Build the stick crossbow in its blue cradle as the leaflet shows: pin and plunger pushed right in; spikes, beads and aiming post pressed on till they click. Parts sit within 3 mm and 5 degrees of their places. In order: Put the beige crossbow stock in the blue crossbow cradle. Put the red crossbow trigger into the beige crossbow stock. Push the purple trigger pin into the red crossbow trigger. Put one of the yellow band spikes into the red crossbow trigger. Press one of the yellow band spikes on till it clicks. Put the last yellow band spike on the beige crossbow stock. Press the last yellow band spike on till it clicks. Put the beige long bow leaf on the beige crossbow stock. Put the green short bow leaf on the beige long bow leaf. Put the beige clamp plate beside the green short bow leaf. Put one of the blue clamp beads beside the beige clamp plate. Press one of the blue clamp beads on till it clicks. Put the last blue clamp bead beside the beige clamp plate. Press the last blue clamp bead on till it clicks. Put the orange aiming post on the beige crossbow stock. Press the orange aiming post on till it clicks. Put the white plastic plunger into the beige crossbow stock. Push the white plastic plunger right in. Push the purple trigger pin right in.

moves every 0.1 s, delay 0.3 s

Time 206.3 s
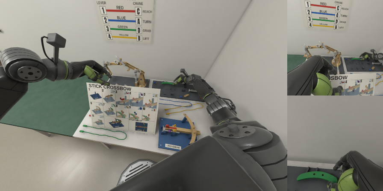C548 R571645418446582521538501593019t515523624i515570626m506544574r490540566l479539560e589594309 L461564331566575506508500400019t515477624i515429626m506457574r490460566l479461560e383564255 E476549

R494503500
R494503500
R495502500
R497500500
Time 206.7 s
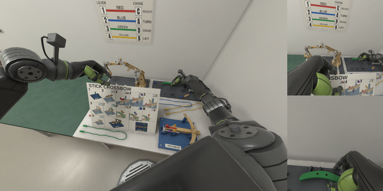C548 R568648419447582521538501593017t515524624i515569626m506544574r490540566l479539560e586594311 L461564331566575506508500400019t515477624i515429626m506457574r490460566l479461560e383564255 E476549

hold
hold
hold
Rt500505500i500493500
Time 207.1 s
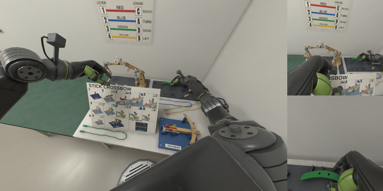C548 R567650419447582521538501593017t515524624i515569626m506544575r490540566l479539560e584595312 L461564331566575506508500400019t515477624i515429626m506457574r490460566l479461560e383564255 E476549

R499499498
Rt500505500i500493499
Rt500504500i501493500
Rt500504500i501494500
Rt500501499i500498499
Rt500506498i500495497m500500498r500500498l500500499
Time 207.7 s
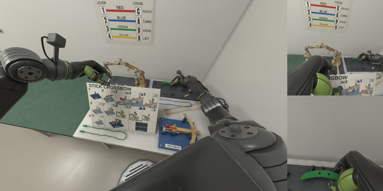C548 R567650419447582521538501593009t515529624i515563626m506544575r490540566l479539560e584595312 L461564331566575506508500400019t515477624i515429626m506457574r490460566l479461560e383564255 E476549

Rt501511497i501491496m500500497r500500497l500500497
Rt501512497i502490497m500500497r500500497
Rm500500497r500500497l501500497
Rm500500497r500500497
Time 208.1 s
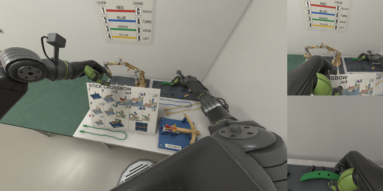C548 R567650419447582521538501593008t515529624i516560625m506544574r490540566l479539560e584595312 L461564331566575506508500400019t515477624i515429626m506457574r490460566l479461560e383564255 E476549

Rm500500497r500500497l501501498
Rm500500497r500500497l500500498
R500495499
R500491498i501489496m500500497r500501497l500500498
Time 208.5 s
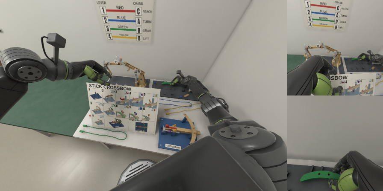C548 R567650419447582521538501593007t515531624i516560625m506544570r490540562l479539556e584595312 L461564331566575506508500400019t515477624i515429626m506457574r490460566l479461560e383564255 E476549

R498484497500501500500
R495479494500504500500m500500497l500501498
R489475488500508500500e520496488
R483474482499512500500i502490497m500501497r499501499l500501499
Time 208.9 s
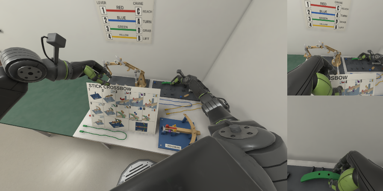C548 R567648419447582521538501592007t515530624i516560625m506544566r490540558l479540553e585595311 L461564331566575506508500400019t515477624i515429626m506457574r490460566l479461560e383564255 E476549

R479473479499516501500
R477472478499518501500
R476472478499519501500t502511497r500502499l500501499
R476472478499519501500
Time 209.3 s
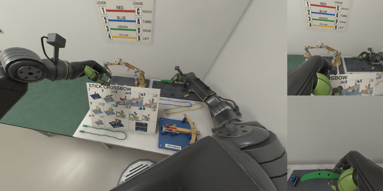C548 R561638414451582528551502586007t515530624i516560625m507545563r490541557l478541552e592594306 L461564331566575506508500400019t515477624i515429626m506457574r490460566l479461560e382564255 E476549

R477472478498519501500
R477472478498518500500
R476473479498518500500
R477476480499517501500e476504514
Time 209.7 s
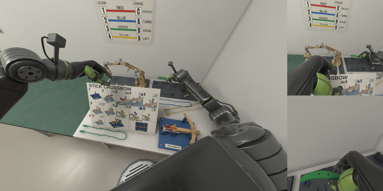C548 R552626405460582540573503569007t516531624i516560625m507545563r490543556l478542551e592598303 L461564331566575506508500400019t515477624i515429626m506457574r490460566l479461560e383564255 E476549

R483481484499512501500e481502512
R489488489498508500500e485501509
R494494495
R497497498
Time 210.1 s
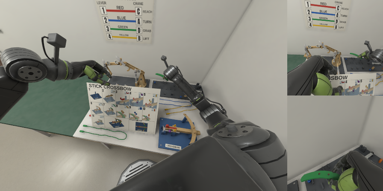C548 R543615397470583548588504548007t516531624i516560625m507545562r490543556l478542551e583601307 L461564331566575506508500400019t515477624i515429626m506457574r490460566l479461560e383564255 E476549

hold
R500499499500500500500
hold
B500503495
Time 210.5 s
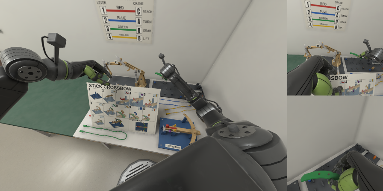C548 R541613396473583548590504543007t516531624i516560625m507545562r490543556l478542551e580601309 L461564331566575506508500400019t515477624i515429626m506457574r490460566l479461560e383564255 E476549

B500508485
B500513474
B500518464
B501523455
R499498498 B501527446
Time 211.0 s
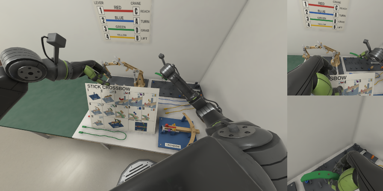C548 R541614396473584548590504543007t516531624i516560625m507545562r490543556l478542551e579601310 L461564331566575505508500400019t515477624i515429626m506457574r490460566l479461560e382564253 E476549

B501531438
B502534432
B502537427
B502538424
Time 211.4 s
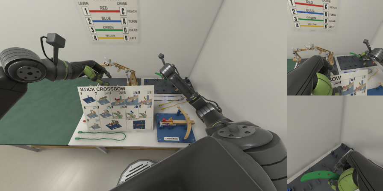C548 R541613396473583548590504543007t516531624i516560625m507545562r490543556l478542551e579601312 L461564331566575506508500400019t515477624i515429626m506457574r490460566l479461560e383564252 E476549

B502539421
B503540421
B502540421
R499499499 B502538423
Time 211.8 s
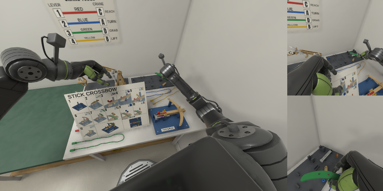C548 R541613396473583548590504543007t516531624i516560625m507545562r490543556l478542551e579601313 L461564331566575506508500400019t515477624i515429626m506457574r490460566l479461560e384564252 E476549

B502536427
B502534433
B501531439
B501527446
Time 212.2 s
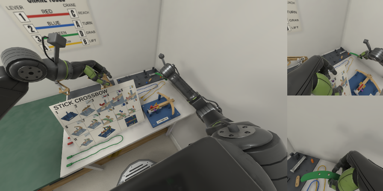C548 R541613396473583548590504543007t516531624i516560625m507545562r490543556l478542551e579601313 L461564331566575506508500400019t515477624i515429626m506457574r490460566l479461560e384564253 E476549

B501523454
B501518464
B500513474
B500508485
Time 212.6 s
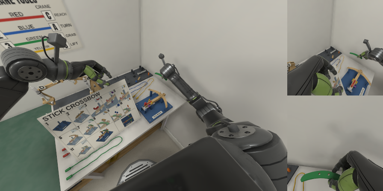C548 R541613396473583548590504543007t516531624i516560625m507545562r490543556l478542551e580601312 L461564331566575506508500400019t515477624i515429626m506457574r490460566l479461560e384564254 E476549

hold
hold
R499501492 B500500500
R495502482501499500500
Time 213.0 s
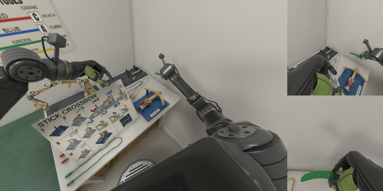C548 R541613396473583548590504543007t516531624i516560625m507545562r490543556l478542551e580601310 L462564331566574506508500400019t515477624i515429626m506457574r490460566l479461560e383564255 E476549

R490504468503499500500
R486507457504499501500
R485510452504499501500
R486510454503498500500e508512479
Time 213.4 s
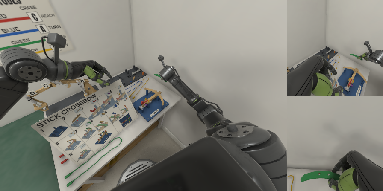C548 R540614391473583549590504544007t516531624i516560625m507545562r490543556l478542551e580602307 L461564331566575506508500400019t515477624i515429626m506457574r490460566l479461560e383564255 E476549

R488513463502499500500e506509483
R492515475501499501500
R495513487501499501500
R498509495
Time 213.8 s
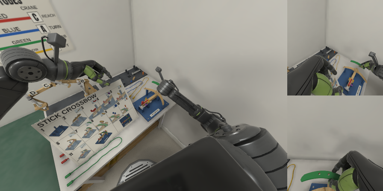C548 R534619372471580553589502546007t516531624i516560625m507545562r490543556l478542551e584608298 L461564331566575506508500400019t515477624i515429626m506457574r490460566l479461560e383564255 E476549

R500504499
hold
R500499499
hold
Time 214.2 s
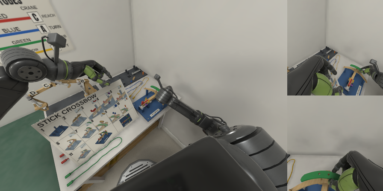C548 R532624367470579554588502547007t516531624i516560625m507545562r490543556l478542551e586610293 L461564331566575506508500400019t515477624i515429626m506457574r490460566l479461560e383564255 E476549

R499499499501500499500t503510497
R498502498505500494500
R497505497509500490500
R497504497507500492500
hold
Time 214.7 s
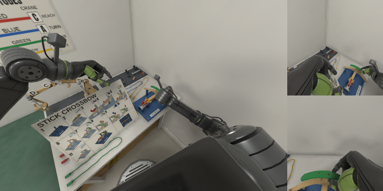C548 R532624367471579555588500547007t517531624i516560625m507545562r490543556l478542551e586611293 L461564331566575506508500400019t515477624i515429626m506457574r490460566l479461560e383564255 E476549

Rt500510498
hold
hold
hold
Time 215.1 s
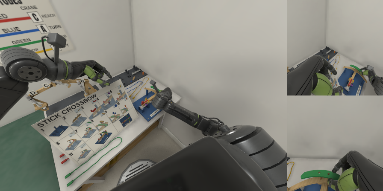C548 R531626367479577560588488546007t518531624i516560625m507545562r490543556l478542551e585612292 L461564331566575506508500400019t515477624i515429626m506457574r490460566l479461560e383564255 E476549

R501499499
R501499500
hold
hold
Rt499510497
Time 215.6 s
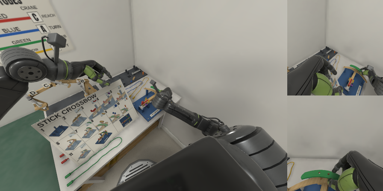C548 R532626367478577560588488546007t517531624i516560625m507545562r490543556l478542551e585612292 L461564331566575506508500400019t515477624i515429626m506457574r490460566l479461560e383564255 E476549

hold
R501499499500498500500
R501500499499495499500
R501500499498495498500
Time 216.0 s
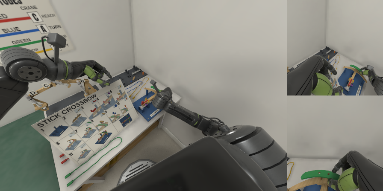C548 R532626367478577560588488546007t517531624i516560625m507545562r490543556l478542551e585612292 L461564331566575506508500400019t515477624i515429626m506457574r490460566l479461560e383564255 E476549

hold
R500498499500499500500
hold
R500499499
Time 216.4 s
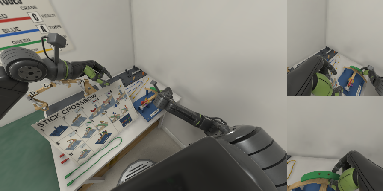C548 R532627367476578558585488551007t516531624i516560625m507545562r490543556l478542551e587610292 L461564331566575506508500400019t515477624i515429626m506457574r490460566l479461560e383564255 E476549

R500499499500501501500
R500499498499504504500
R499500498499505504500
Re498500502
